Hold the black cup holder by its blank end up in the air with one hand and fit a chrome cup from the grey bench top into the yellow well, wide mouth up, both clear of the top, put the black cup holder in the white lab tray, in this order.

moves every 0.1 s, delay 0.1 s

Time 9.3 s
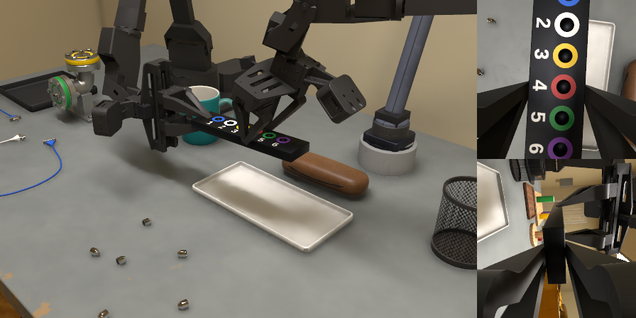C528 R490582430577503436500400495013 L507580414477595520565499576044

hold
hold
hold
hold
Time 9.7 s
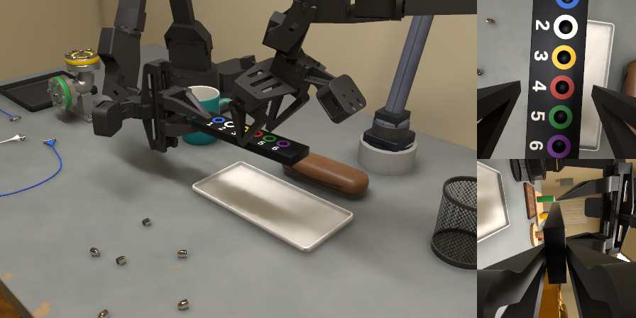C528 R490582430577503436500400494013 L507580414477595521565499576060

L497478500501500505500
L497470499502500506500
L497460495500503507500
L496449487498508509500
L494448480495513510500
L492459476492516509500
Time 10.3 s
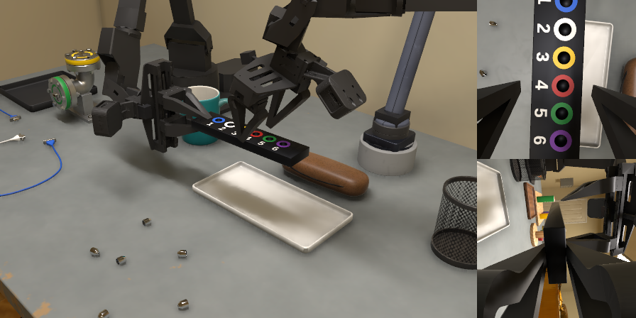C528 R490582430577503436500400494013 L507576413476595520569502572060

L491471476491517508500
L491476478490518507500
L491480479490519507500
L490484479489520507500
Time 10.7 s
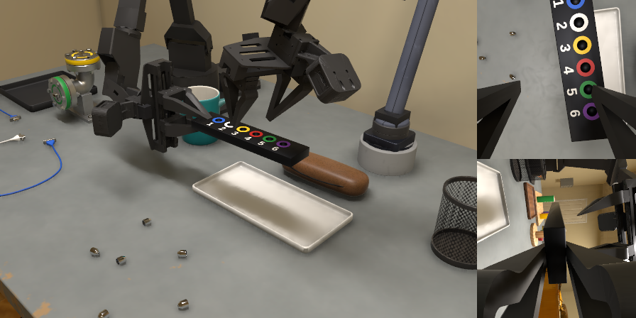C528 R490582430577503436500400494013 L505571406475595515580512558060

L490489478489520507500
L490491478489520506500
L489493478489520506500
L488494478489520506500
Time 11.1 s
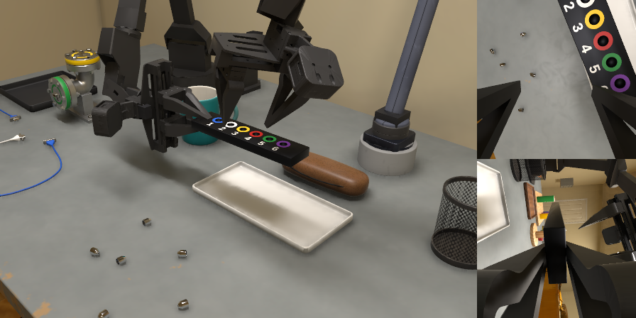C528 R490582430577503436500400494013 L502569400473596510591522535060

L488497479489520505500
L489501479489520504500
L490504479489520503500
L490505479489520503500
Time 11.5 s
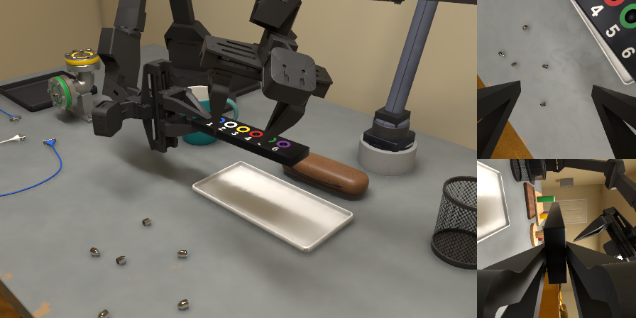C528 R490582430577503436500400494013 L500572392472596503596528505060

L490506478489520503500
L491507479489520503500
L491509478488520502500
L491510478488520501500
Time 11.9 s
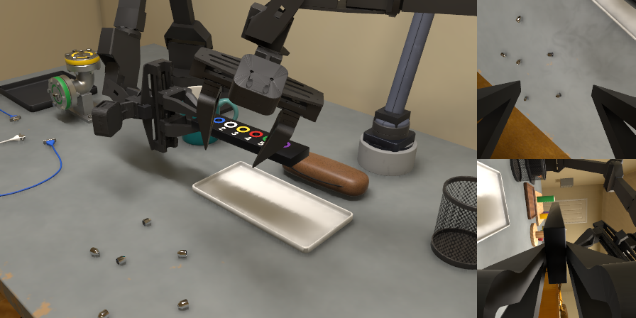C528 R490582430577503436500400494013 L497575386470595498593529479060

L491511479488520501500
L492512479488520501500
L492514479488520500500
L492516479488520500500
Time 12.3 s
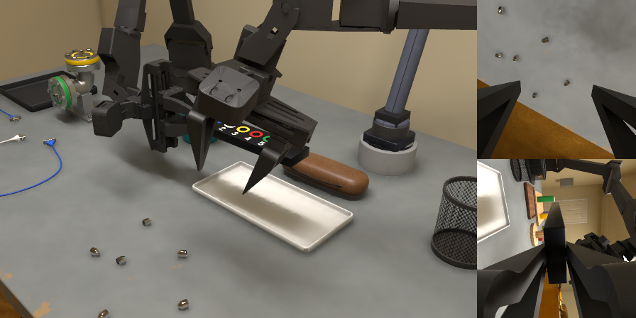C528 R490582430577503436500400494013 L494580380470595493585524454060

L492518479488520499500
L492519480489521499500
L492521480489521499467
L491523480489521499500
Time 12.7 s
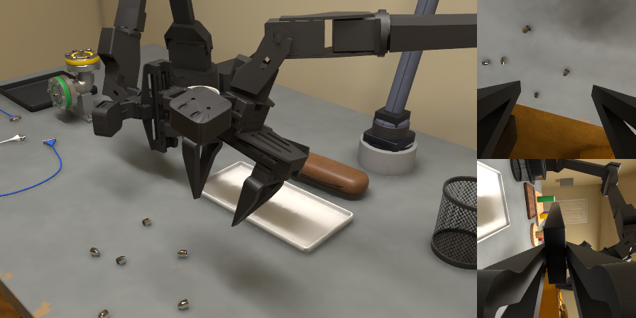C528 R490582430577503436500400494013 L493586375470595488574515434060

L490526480489520499500
L489529481489519499500
L488527484490516500500
L487520488493511501500
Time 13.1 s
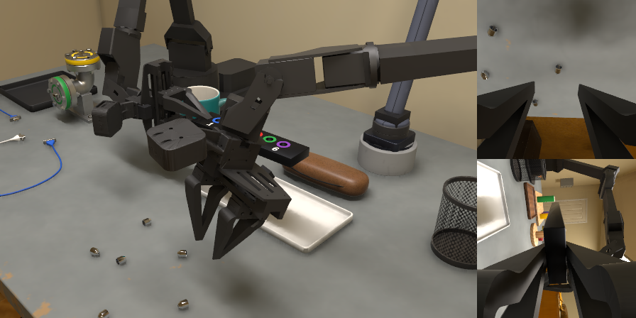C528 R490582430577504436500400494013 L490597368469594484554503416028

L488511493496506502500
L491502496498503502500
hold
hold
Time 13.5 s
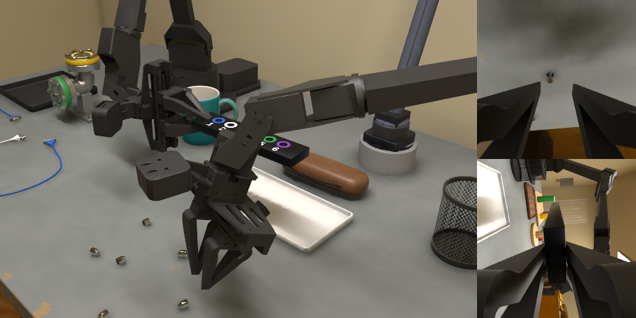C528 R490582430577504436500400494013 L488604366469593482547498412027

hold
L492493499
L490498499
L487505500
L485509501499500504500
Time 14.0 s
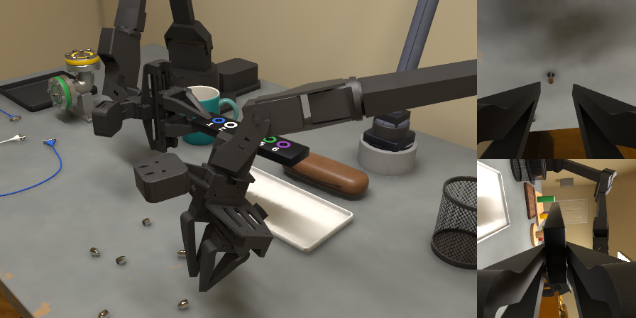C528 R490582430577504436500400494013 L487605366469593481547498412027

L485509501
L486506501
L488501502
L490496503
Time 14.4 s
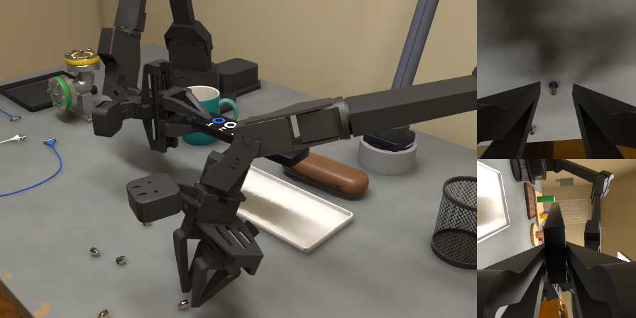C528 R490582430577504436500400494013 L484611366468593481547498412027

hold
hold
hold
hold
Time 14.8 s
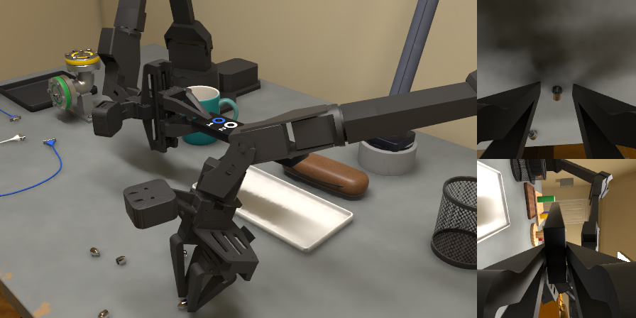C528 R490582430577504436500400494013 L484612366468593481547498412027

L494490502500501503473
hold
hold
L494490502
hold
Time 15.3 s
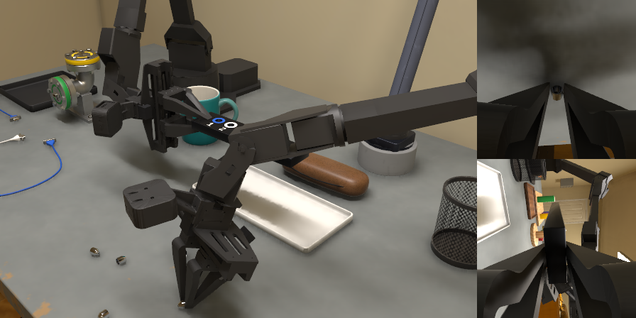C528 R490582430577504436500400494013 L484612366468593480547498412009

hold
L495486502
L495479502500500504500
L497467504502499506500
L499452507506496507500
L500440510511492508500
L498435513516489509500
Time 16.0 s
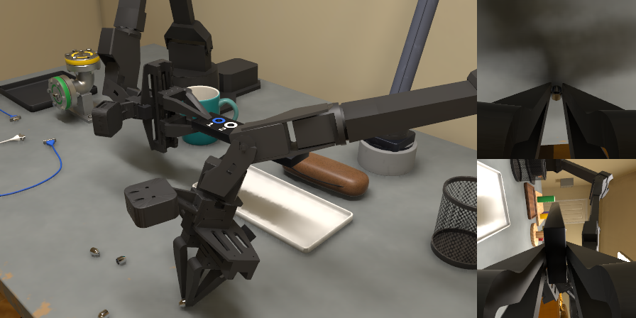C528 R490582430577504436500400494013 L484609367467593482549501413009

L499441513519487507500
L499448512520486506500
L499450513521486505500
L500450515522486504500
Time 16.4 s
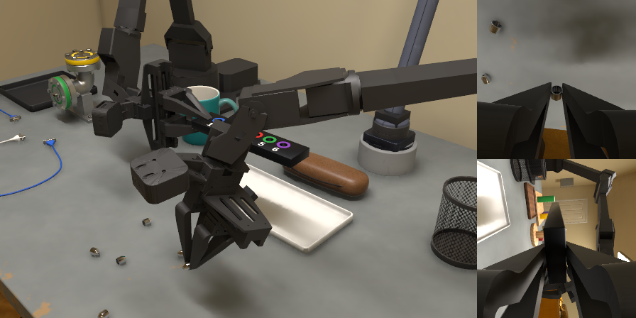C528 R490582430577504436500400494013 L486600371468594496561517423009

L501450517522487503500
L502451517522487503500
L502452518522488502500
L503452518522488502500
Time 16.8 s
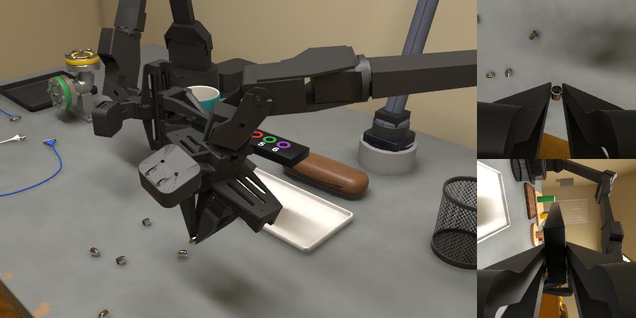C528 R490582430577504436500400494013 L487594377470594513573532439009

L503453519522489500500
L504453519522489500500
L504454520523490499500
L505454521523490498500
